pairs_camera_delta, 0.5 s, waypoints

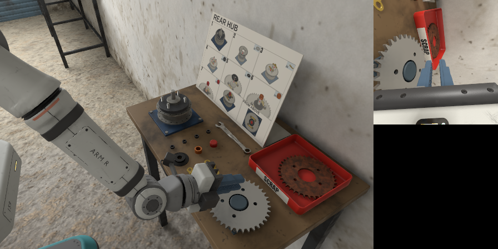R 117 136 621, 88 -2 47, 27 -79 -55, 14. Base. Camera 605, -4 -76 -65

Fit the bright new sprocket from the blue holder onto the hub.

position x=-78 y=+43 z=-43 rotation rx=+6.4 ry=+6.8 rz=-17.5 | base forward=+0 left=+0 turn_left=+0.0
